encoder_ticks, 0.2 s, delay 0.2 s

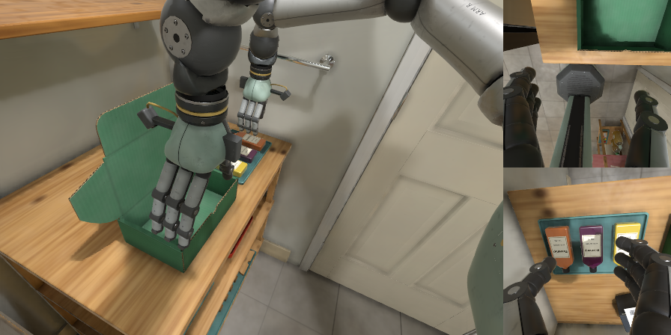R joints 119 46 -137 76 -73 22 22, 587 -461 151, -1 -6 -100, -6 100 -6, 80, tips 0 -52 145, 23 45 146, 0 45 146, -23 45 146. L joints 123 3 -109 95 -70 31 -89, 484 -43 235, 0 0 -100, 0 -100 0, 126, tips 0 76 145, 23 -74 147, 0 -74 147, -23 -74 147. Torso joints 707. Base. Camera 327 171 522, 28 -72 -63, -88 -45 13
3407,2573,494,2916,1222,2298,2297,80,0,-52,145,23,45,146,0,45,146,-23,45,146,3442,2084,809,3123,1247,2400,1039,126,0,76,145,23,-74,147,0,-74,147,-23,-74,147,707,0,0,2048

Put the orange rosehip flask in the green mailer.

3293,2536,525,2734,1237,2294,2192,69,0,-48,145,23,42,146,0,42,146,-23,42,146,3441,2084,808,3124,1247,2399,1039,126,0,76,145,23,-74,147,0,-74,147,-23,-74,147,707,0,0,2048
